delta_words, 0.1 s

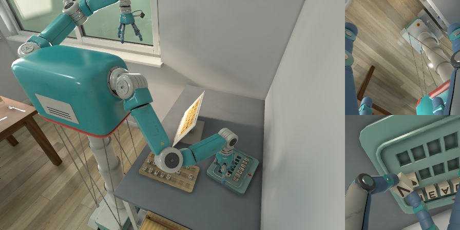R 261 810 534, 9 99 -6, 97 -10 -23, 20, tips 0 -16 123, 94 0 111, 0 17 123, -92 0 111. L -245 326 1072, 0 100 0, 92 0 -39, 126, tips 0 73 123, 73 0 123, 0 -73 123, -73 0 123. Base. Camera 894, 0 65 76, 100 0 0

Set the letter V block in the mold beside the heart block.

R right 26 away 6 cw 9 tipright 1 close 4t500502499i500500500m500497499r500500500 B500500500
